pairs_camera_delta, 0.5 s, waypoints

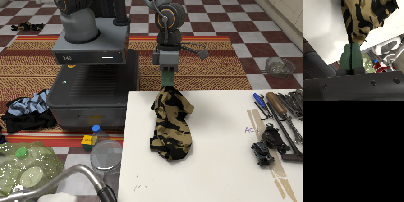R 51 -63 644, 0 87 49, -6 48 -87, 2. Camera 983, -1 -69 -73

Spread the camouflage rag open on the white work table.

position x=+5 y=+11 z=+103 rotation rx=-2.4 ry=-0.1 rz=+0.1 grip=-2
